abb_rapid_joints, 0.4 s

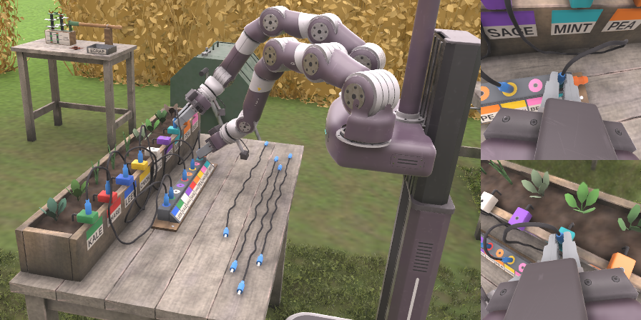R joints 15 60 15 72 -89 -35 49, 659 -218 157, 60 44 -67, 59 -81 0, 11. L joints -42 74 7 75 41 -28 -21, 558 -170 72, 71 -23 -67, -31 -95 0, 12. Torso joints 782. Base. Camera 151 1338 716, 16 -91 -39, -98 -20 5
T_ROB_R: MoveAbsJ [15.1,59.6,14.7,71.9,-88.5,-35.3,48.6], vmax, fine, tool0;
T_ROB_R: g_MoveTo 11.2;
T_ROB_L: MoveAbsJ [-42.4,74.4,6.9,75.1,41.0,-28.4,-20.7], vmax, fine, tool0;
T_ROB_L: g_MoveTo 11.9;
Set_torso [781.7];
Set_base [0.0,0.0,0.0];

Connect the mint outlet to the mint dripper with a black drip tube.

T_ROB_R: MoveAbsJ [15.2,60.2,14.6,71.3,-88.4,-35.7,48.5], vmax, fine, tool0;
T_ROB_R: g_MoveTo 23.2;
T_ROB_L: MoveAbsJ [-42.2,76.6,5.7,73.4,44.2,-25.9,-24.1], vmax, fine, tool0;
T_ROB_L: g_MoveTo 6.3;
Set_base [-0.1,-0.2,0.0];
